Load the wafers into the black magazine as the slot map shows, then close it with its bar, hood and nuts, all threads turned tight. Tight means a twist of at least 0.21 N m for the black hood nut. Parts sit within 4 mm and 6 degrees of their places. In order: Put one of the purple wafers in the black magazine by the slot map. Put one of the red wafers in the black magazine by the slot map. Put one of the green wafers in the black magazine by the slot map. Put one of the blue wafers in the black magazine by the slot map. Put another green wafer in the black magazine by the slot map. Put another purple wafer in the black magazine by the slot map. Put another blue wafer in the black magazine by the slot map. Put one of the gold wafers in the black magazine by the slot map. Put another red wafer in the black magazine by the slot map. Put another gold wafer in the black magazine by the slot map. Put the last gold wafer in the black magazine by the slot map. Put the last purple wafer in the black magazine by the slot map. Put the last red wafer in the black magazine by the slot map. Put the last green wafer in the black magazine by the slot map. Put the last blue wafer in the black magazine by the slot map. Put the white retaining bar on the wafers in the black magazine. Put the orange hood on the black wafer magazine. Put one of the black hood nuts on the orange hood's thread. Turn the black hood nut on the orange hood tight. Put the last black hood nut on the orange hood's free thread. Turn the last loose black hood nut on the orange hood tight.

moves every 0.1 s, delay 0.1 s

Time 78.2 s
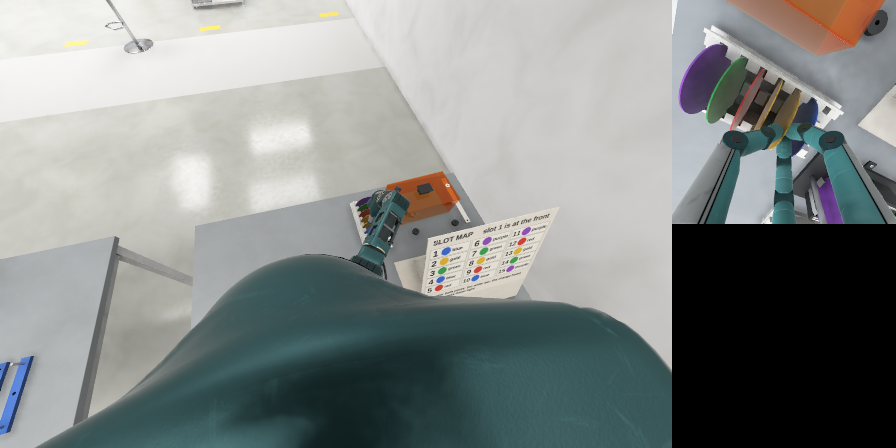C563 R539703357500600500523500403004t500490653i509505653m491505653e513636281

R500485500i495497500m500500499
R500469500t500507498i496497497m506496496
R500454500t500511495i490494493m513492493
R500447499t500515493i486492489m518490490
R500453499t500513493m516491490
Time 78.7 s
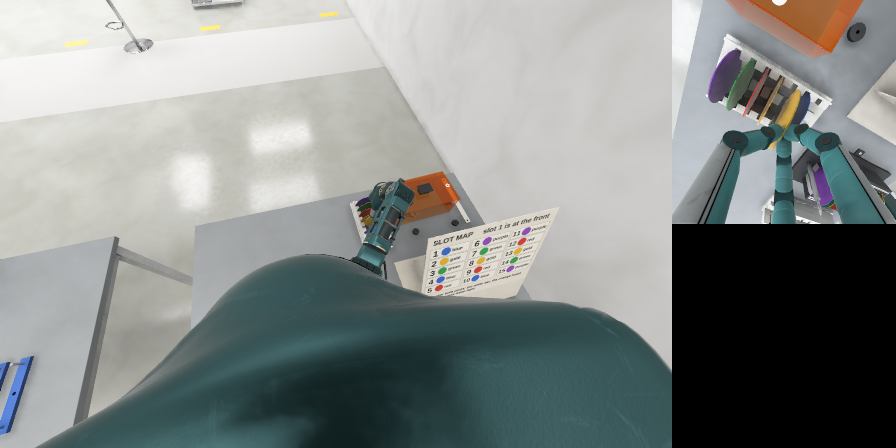C563 R539688356500600501524501403000t500490653i506504652m494504652e513637280

R500466500m516491490
R500483501
hold
R500500500
hold
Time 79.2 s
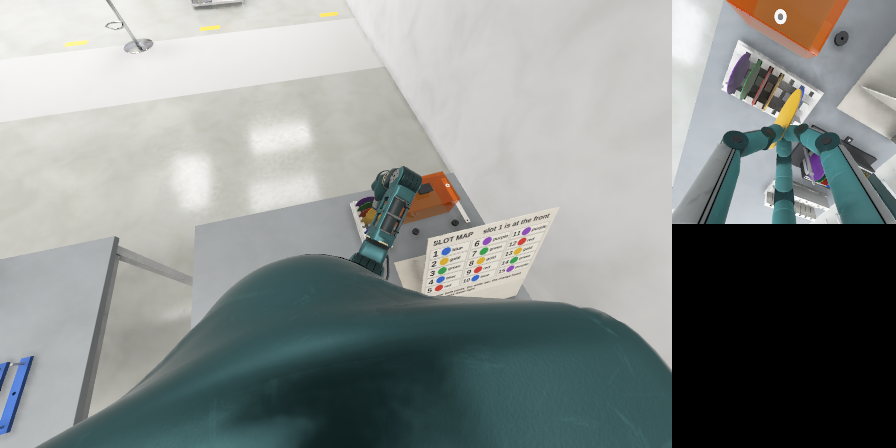C563 R539676356500600500523500403000t500490652i506504652m494503652e514636282

R500499497
R497498485
R494497469
R490496453
R488495441
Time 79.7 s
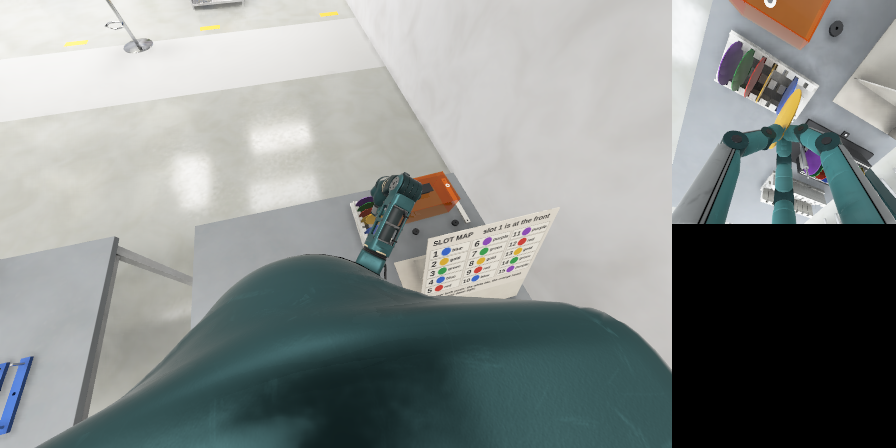C563 R537675344500600501523501403000t500490652i506504652m494503652e510640272

R487494436
R487494435
R487495435
R487496435
R487495435
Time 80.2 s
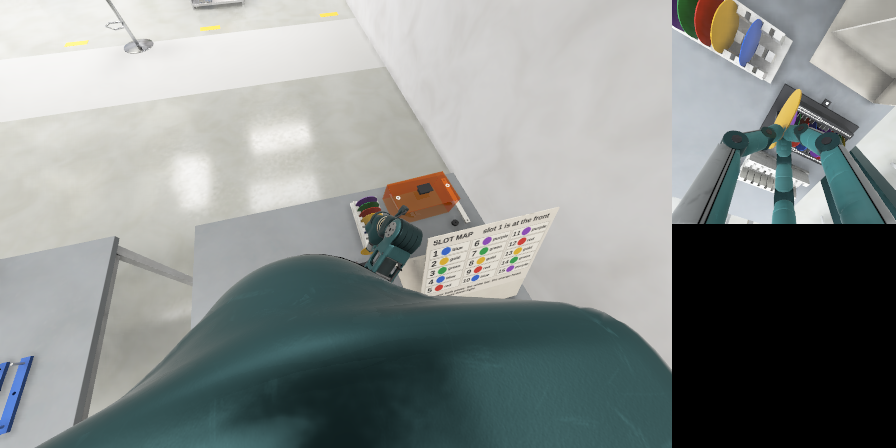C563 R530672310500600501524501403000t500490652i506504652m494503652e497647247

R487496436
R488503438
R489513444
R492528465500500500500
R497541487
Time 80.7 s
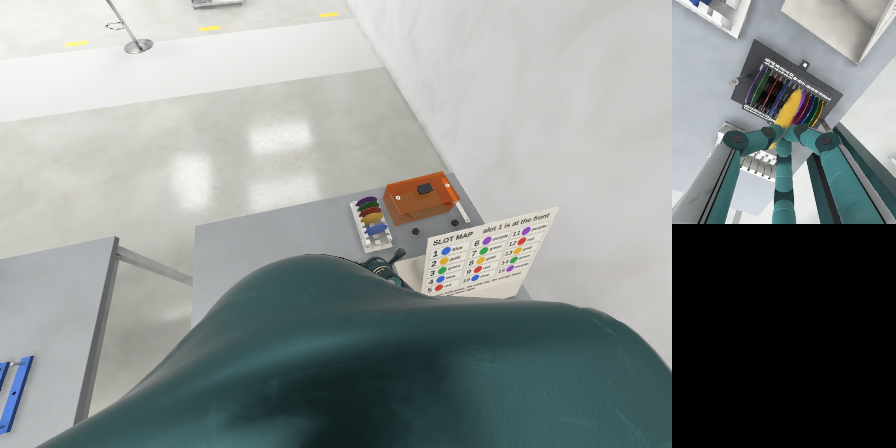C563 R524674282500600502523502403000t500490652i506504652m494503652e479645235

R500546497
R501542500
R501534500
R500528499
R499524499500500500500
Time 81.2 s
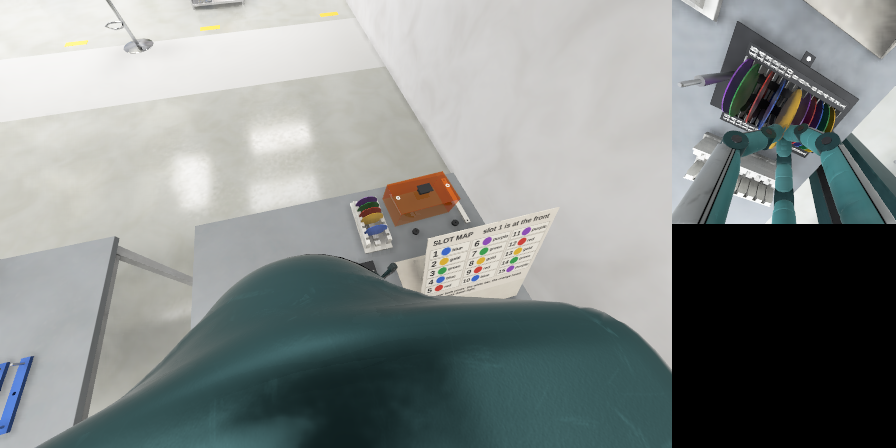C563 R524696280500600501523501403000t500490652i506504652m494503652e470642231

R499520500
R500512501
hold
hold
hold
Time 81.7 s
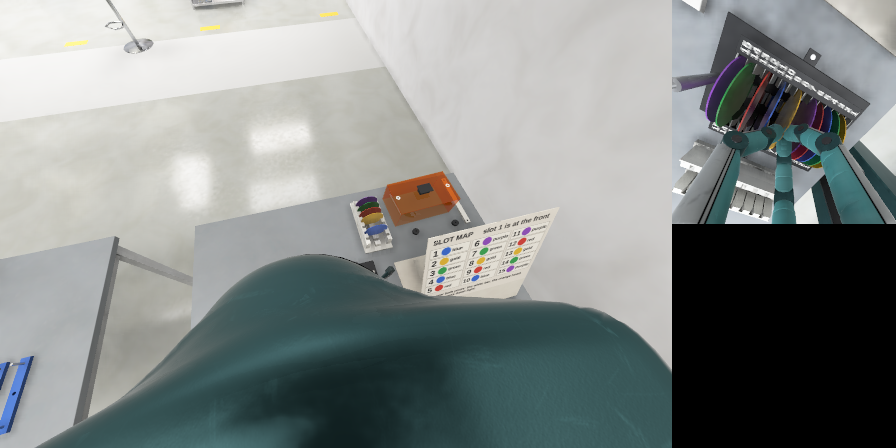C563 R524703280500600501524501403000t500490652i506504652m494503652e470642231

R500500499t500510495i490494493m512493493
Rt500503499i496498498m504498498
Rt500499500i501500500m499500500
Rt500499500m499501500
Rt500498500i502501500m498501500
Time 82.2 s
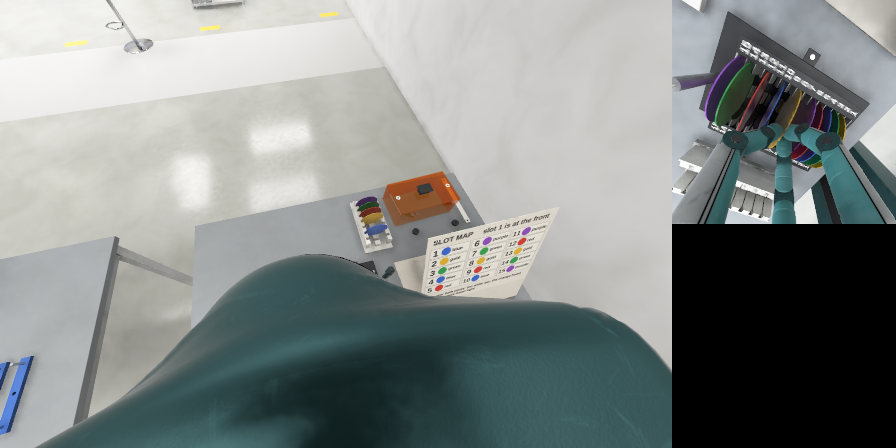C563 R524703280500600501524501403002t500488653i507504653m493504653e470642231

Rt500498499
Rt500495499i505503499m494504499
Rt500493500i508504500m492505500
Rt500495500m493504500
Rt500498500
R500498501
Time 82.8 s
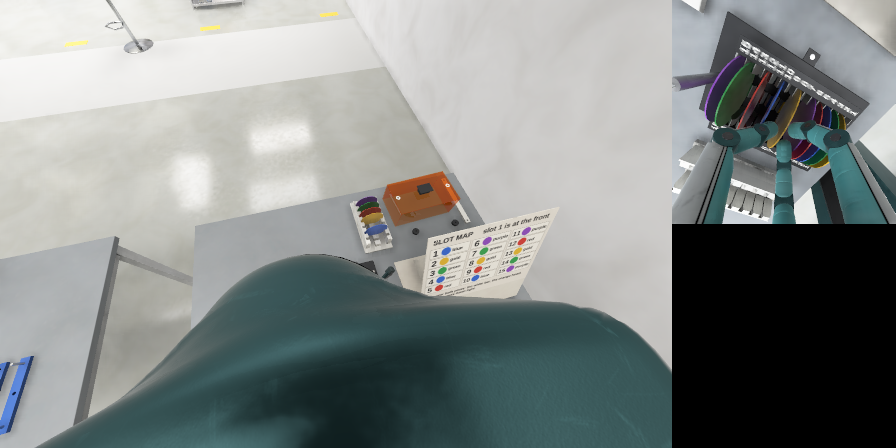C563 R524703280500600501524501403017t500483652i514508652m486508652e470642231

R500488501
R500477503
R501474511
R504478522
R508486537
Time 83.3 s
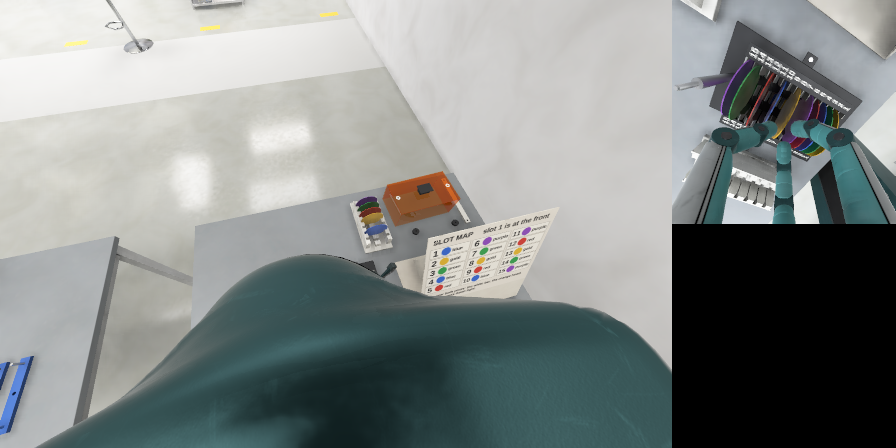C563 R524694283500600501524501403020t500482652i516509653m484509653e475643231

R510493550
R510497559
R510499562500500500500
R510499563
R510499562
